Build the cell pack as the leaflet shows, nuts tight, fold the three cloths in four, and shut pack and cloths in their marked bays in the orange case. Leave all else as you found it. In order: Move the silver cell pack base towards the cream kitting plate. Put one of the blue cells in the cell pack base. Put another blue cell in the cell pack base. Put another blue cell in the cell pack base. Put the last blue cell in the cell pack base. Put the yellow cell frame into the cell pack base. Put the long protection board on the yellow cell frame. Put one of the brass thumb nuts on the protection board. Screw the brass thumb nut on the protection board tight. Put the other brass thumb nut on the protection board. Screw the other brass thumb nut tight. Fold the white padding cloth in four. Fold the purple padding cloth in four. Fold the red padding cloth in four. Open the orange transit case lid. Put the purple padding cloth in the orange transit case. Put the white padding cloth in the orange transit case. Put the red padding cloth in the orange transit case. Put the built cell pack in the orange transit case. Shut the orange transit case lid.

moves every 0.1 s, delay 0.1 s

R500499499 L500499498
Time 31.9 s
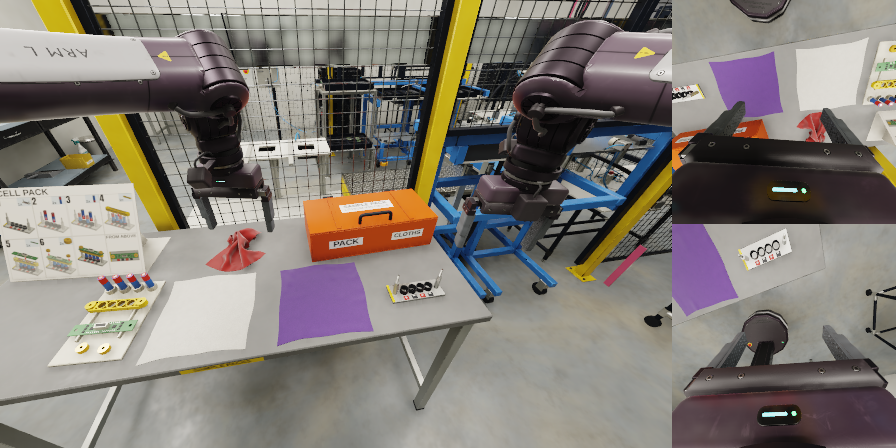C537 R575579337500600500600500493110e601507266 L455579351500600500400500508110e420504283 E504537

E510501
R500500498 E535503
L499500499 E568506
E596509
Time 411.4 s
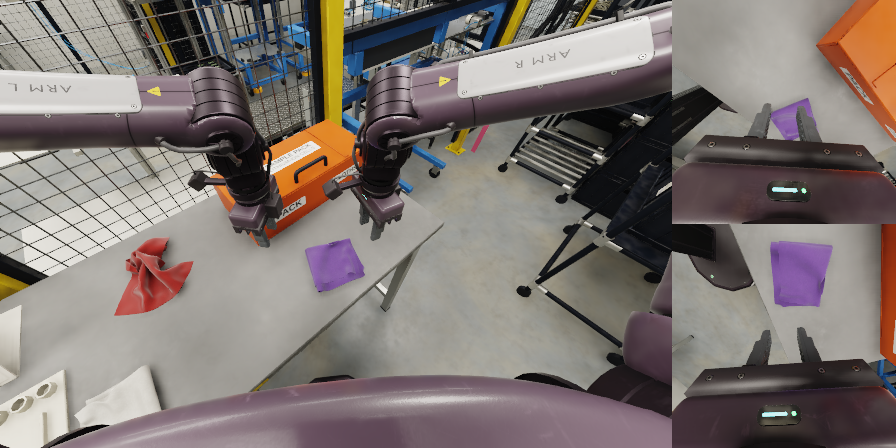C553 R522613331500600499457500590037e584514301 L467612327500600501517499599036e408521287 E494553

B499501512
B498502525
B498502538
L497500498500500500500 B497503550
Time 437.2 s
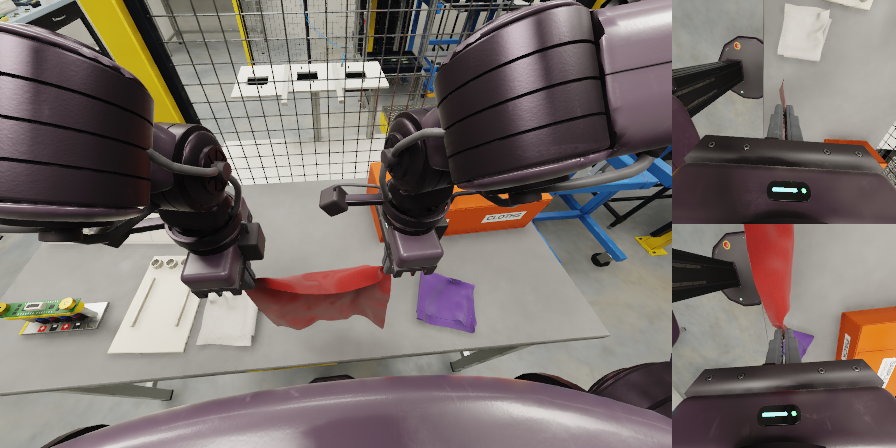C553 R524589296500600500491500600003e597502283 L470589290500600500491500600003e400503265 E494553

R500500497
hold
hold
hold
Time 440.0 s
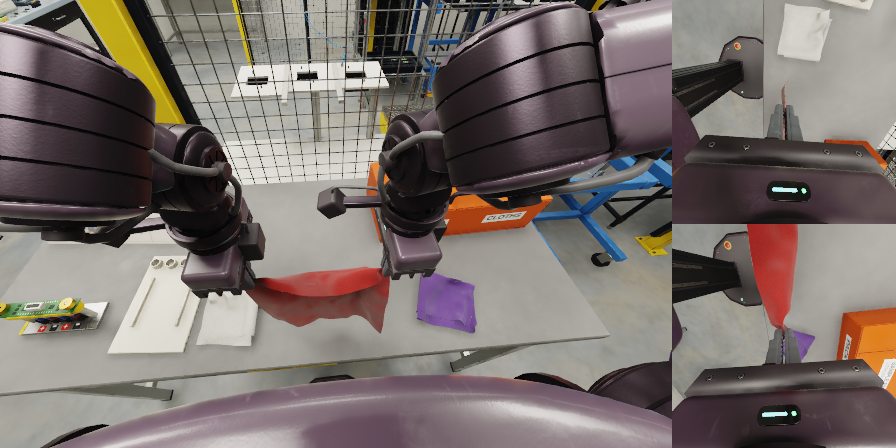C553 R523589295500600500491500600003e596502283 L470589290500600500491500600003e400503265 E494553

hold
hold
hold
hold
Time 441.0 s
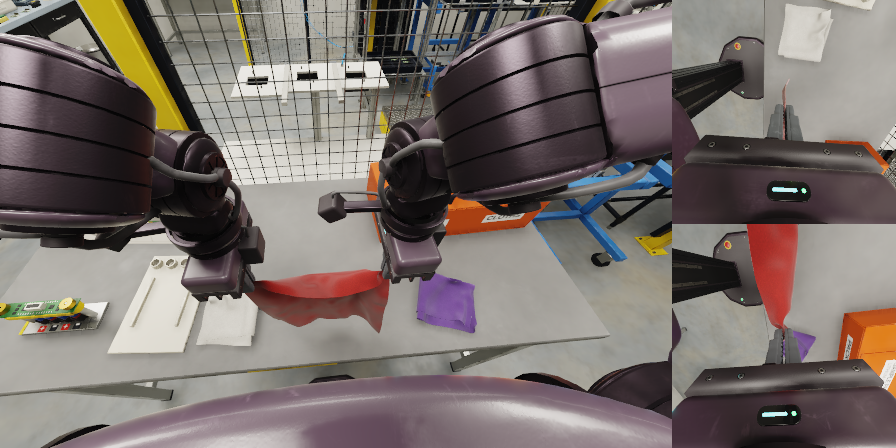C553 R523591294500600500491500600003e596502283 L470591289500600500492500600003e400504265 E494553

R503516495e499503505 L498516494
R503518497e497503506 L498517497
R502517503 L499517503
R500516508 L498516508
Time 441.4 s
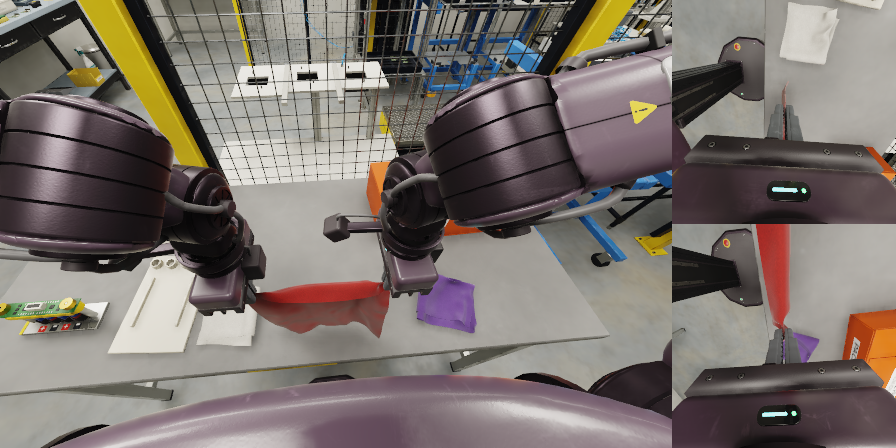C553 R525598293500600500491500600003e596504286 L469599288500600500491500600003e399506268 E494553

R499515512 L498515513
R499514514 L499514514
R499513515 L499514514
R499513515 L498514515e505504509
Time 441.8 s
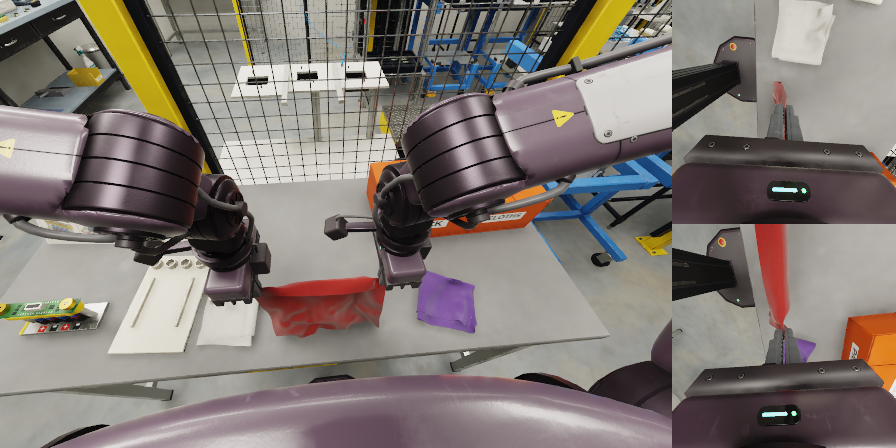C553 R524605299500600500491500600003e594507290 L468605294500600499491501600003e401509273 E494553

R498514515 L498513515501499500500
R498514515 L499513515
R499514515 L499514515
R499514516 L499514516
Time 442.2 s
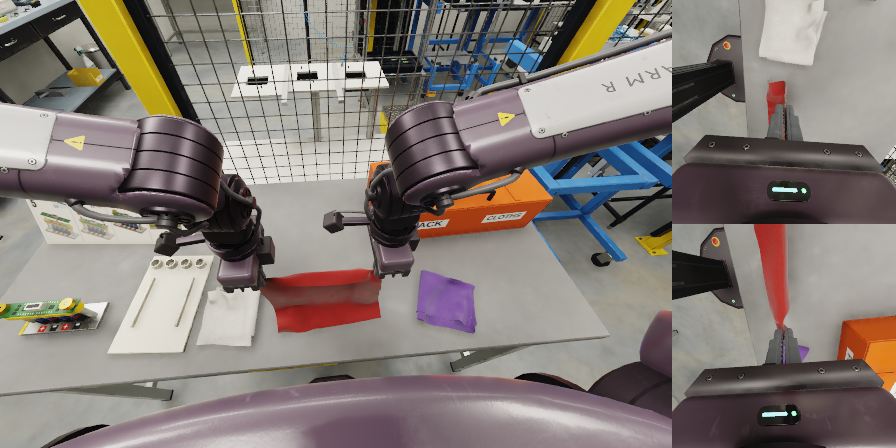C553 R524613307500600500491500600003e590511296 L467613302500600500491500600003e404513278 E494553

R498513516e491505508 L498514516
R498513515e490504508 L498513515
R498513515 L498513515
R499514515 L499514515
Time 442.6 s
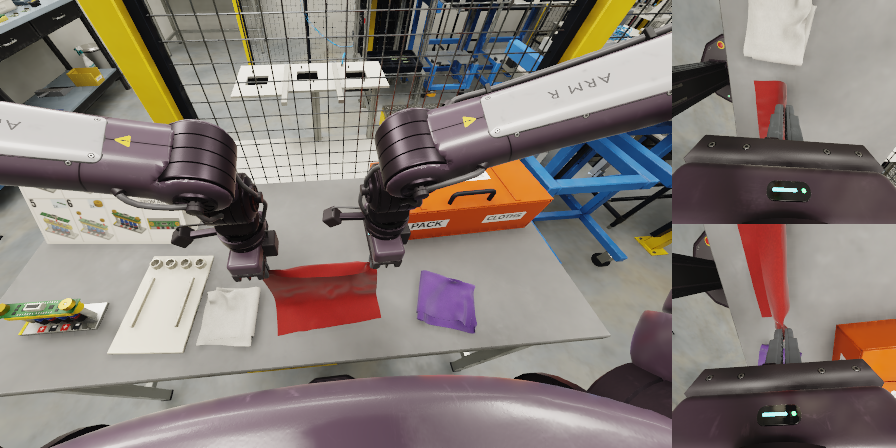C553 R523618314500600500491500600003e587513298 L466618308500600500491500600003e405515281 E494553

R499514516 L499514516
R498514516 L499514516
R499514515 L498514515
R499513515 L498513515e508506508
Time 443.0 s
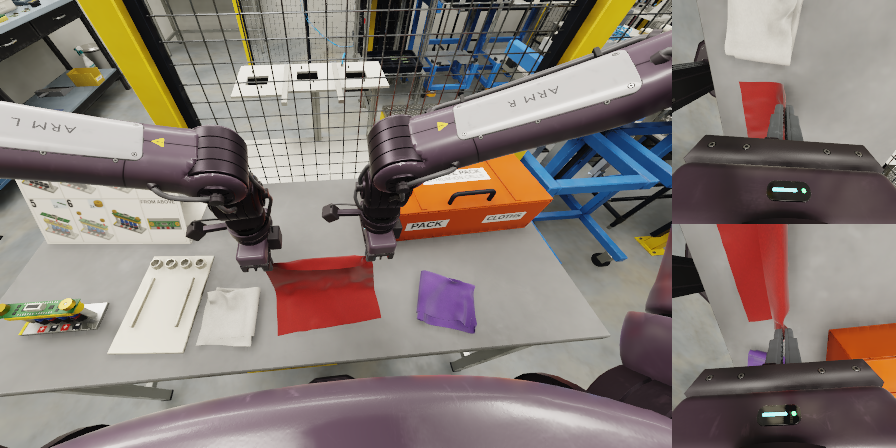C553 R522625321500600500491500600003e584516302 L466625316500600500491500600003e407519286 E494553

R498512513 L499512513
R499510511 L499510511
R500507508e498510506 L500507508
R500504505e500513506 L500504505
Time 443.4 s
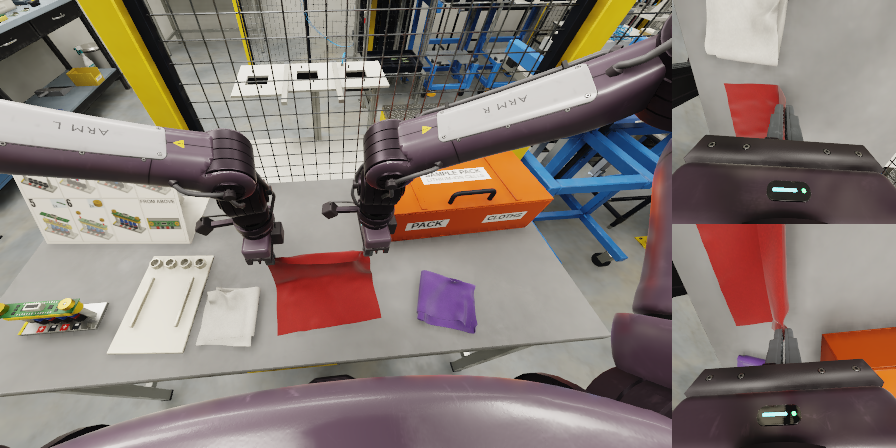C553 R522630327500600500491500600003e581520305 L465630322500600500491500600003e410521289 E494553

hold
hold
R500499499
hold
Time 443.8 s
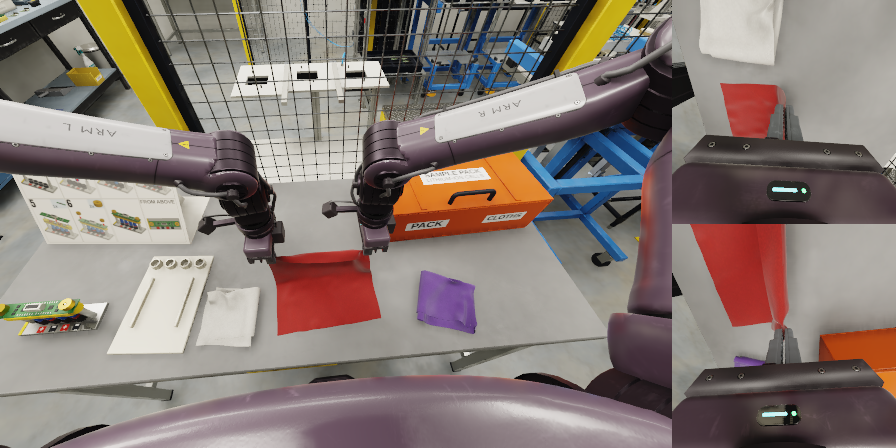C553 R522631328500600500491500600003e582523306 L465631323500600500491500600003e411522289 E494553

hold
hold
R500501499 L500501498
R500503498 L501503497
R500507499500499500500 L501506494500499500500
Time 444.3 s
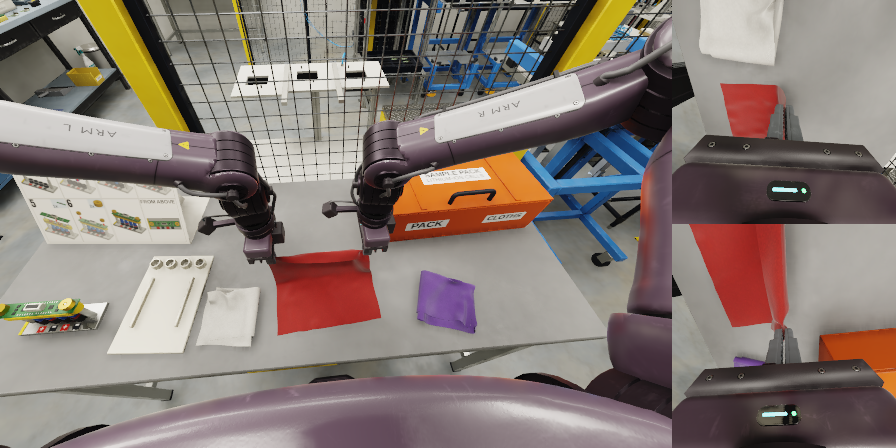C553 R522631328500600500491500600003e582523306 L465631323500600500491500600003e411522289 E494553

R501510499500498500500 L502508492500498500500
R502512498500498500500 L503509490500498500500
R502513495500498500500 L504510487500498500500
R502512492 L504509483500498500500
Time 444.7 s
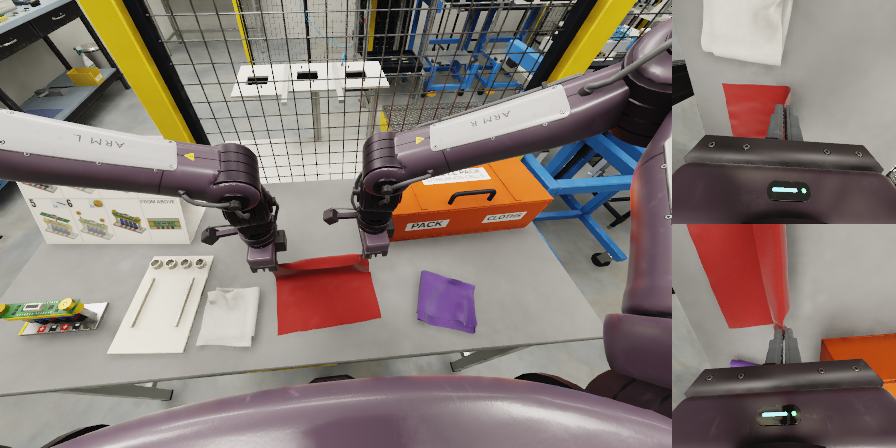C553 R522636328500600500488500599003e581525307 L466635319500600500488500599003e411524290 E494553

R503511488501498500500 L504508481500498500500
R504510484 L504507480
R504509481500499500500 L504508480500499500500
R504509481499499500500 L504509481e502504503
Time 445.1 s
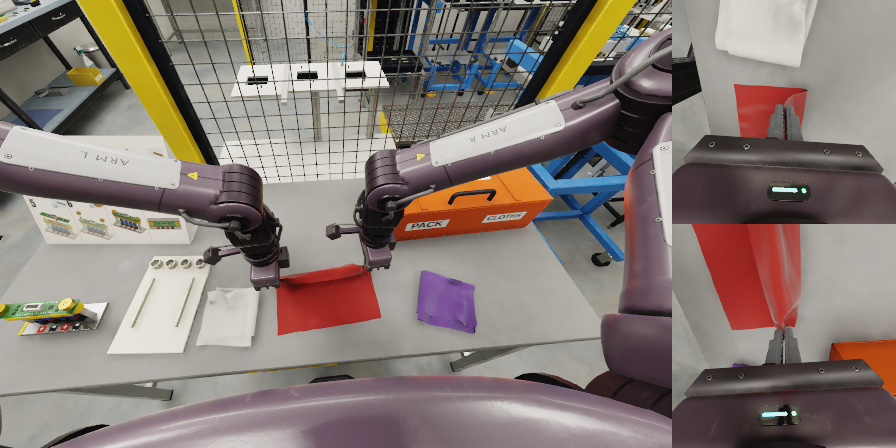C553 R524642322500600500486500599003e583529308 L468640310500600500485500599003e410528292 E494553

R503510481499499500500e506515502 L504509481499499500500e503505504
R503511482498499500500e506516503 L503510482499499500500e502506504
R504511483498499500500 L503511482498499499500e503509504
R503510484498500500500 L502512483
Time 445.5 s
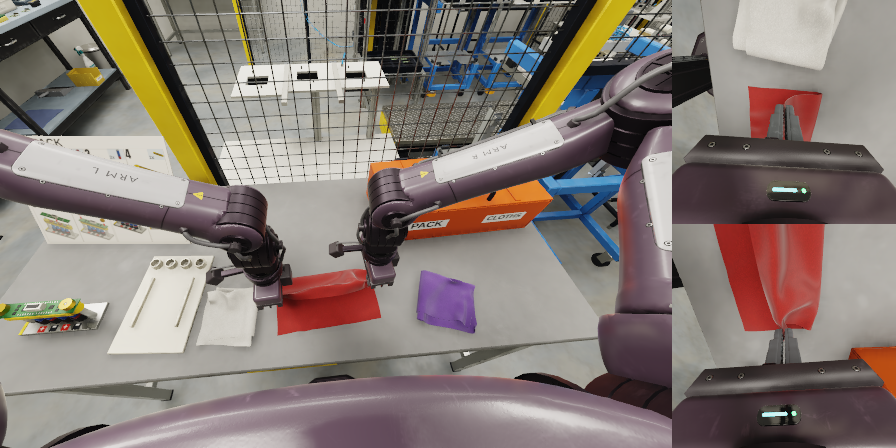C553 R525647314500600498484502599003e585534309 L470645303500600498484502599003e411530293 E494553

R502509485497500499500 L502511484498500500500
R501510488497500499500 L502511486497500500500e499515504
R501510492 L502511489497500499500e495520502
R501509495499500500500 L501511492e498517502
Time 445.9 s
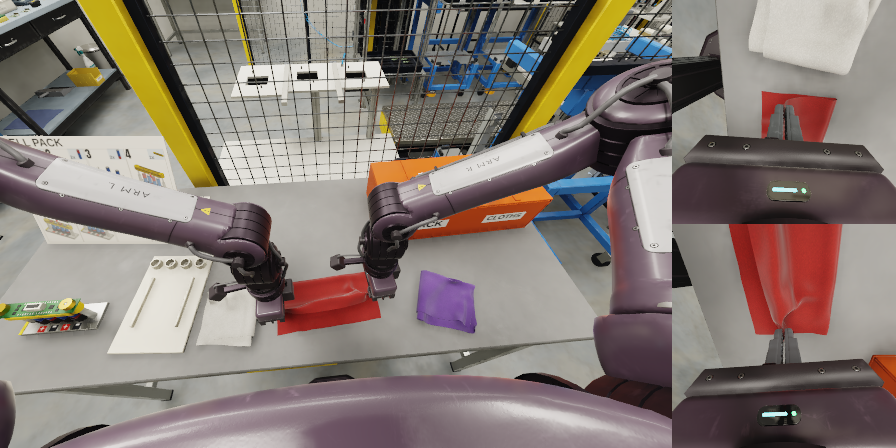C553 R526651309501600494484506599003e584536310 L470649297501600494484506599003e411534295 E494553

R500508496e501512502 L500510494499500500500e499511502
R500506497e503514501 L500509495e500511502
R501504498e503511500 L501507497e500512502
R501502499500500500500e501506500 L501505499e498511501
